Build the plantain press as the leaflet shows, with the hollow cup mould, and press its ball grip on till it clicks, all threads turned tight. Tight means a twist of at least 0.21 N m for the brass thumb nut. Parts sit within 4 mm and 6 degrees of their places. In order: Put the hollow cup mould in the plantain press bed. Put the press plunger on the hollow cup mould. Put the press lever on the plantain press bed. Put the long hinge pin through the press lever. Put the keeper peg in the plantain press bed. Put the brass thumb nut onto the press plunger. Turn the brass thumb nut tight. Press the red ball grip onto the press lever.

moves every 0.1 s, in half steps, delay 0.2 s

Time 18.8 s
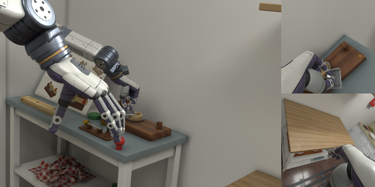C514 R479563419500600500600500501096t515488623i521606624m504606625r487607622l472604602e401491359 L498607615500600500422500437001t515465624i516444625m507455563r490457556l478458551e401535625

L524498567500446500500
L518508551500460500500
L514514538503478500500
L507512523503492500500
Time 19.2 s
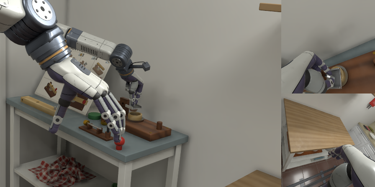C514 R479563419500600500600500501096t515488623i521606624m504606625r487607622l472604602e401491359 L503605630500600499454499411001t515465624i516444625m507455563r490457556l478458551e409537621

hold
hold
hold
L499500498500498500500
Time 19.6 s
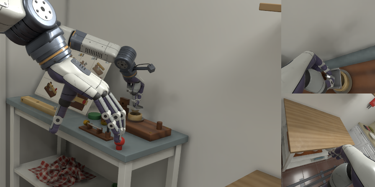C514 R479563419500600500600500501096t515488623i521606624m504606625r487607622l472604602e401491359 L504607634500600500459500409001t515465624i516444625m507455563r490457556l478458551e413539619

L502504499500496500500
L503508497500494500500
L502510499500494500500
L500512500
